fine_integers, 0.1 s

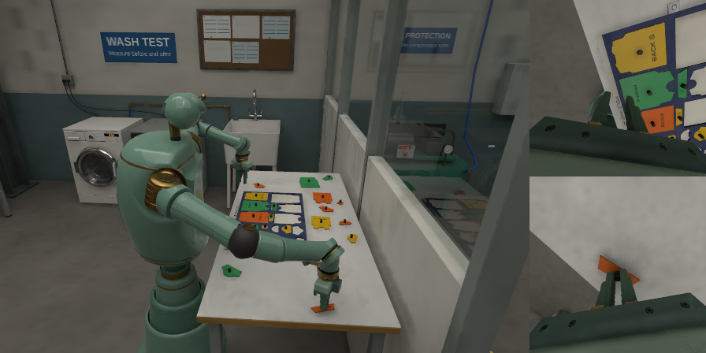R 569 -346 15, 0 0 -100, 55 84 0, 11. L 291 447 125, 0 1 -100, 82 -57 -1, 26. Base. Camera 314 -1167 827, 6 92 -39, 100 -6 1
56896,-34592,1533,8967,30068,-10,1089,29069,44675,12473,-27724,-14579,-49,2616,0,0,0

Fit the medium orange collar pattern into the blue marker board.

56847,-34345,3406,8574,30185,-8,8,29058,44700,12470,-27725,-14579,-53,2616,0,-2,0
